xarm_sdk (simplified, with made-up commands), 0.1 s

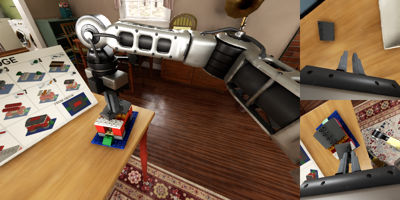R 435 5 153, -1 0 -100, -77 -64 0, 9. L 362 557 92, 0 0 -100, 13 -99 0, 15. Base. Camera 123 -24 409, 76 -22 -62, -28 -96 0
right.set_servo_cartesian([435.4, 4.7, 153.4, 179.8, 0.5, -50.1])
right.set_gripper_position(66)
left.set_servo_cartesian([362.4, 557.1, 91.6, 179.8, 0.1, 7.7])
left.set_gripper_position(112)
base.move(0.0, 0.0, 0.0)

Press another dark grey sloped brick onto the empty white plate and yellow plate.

right.set_servo_cartesian([449.2, 20.5, 149.4, 180.1, 0.0, -40.0])
right.set_gripper_position(0)
left.set_servo_cartesian([369.2, 606.0, 81.6, 180.2, -0.1, 10.7])
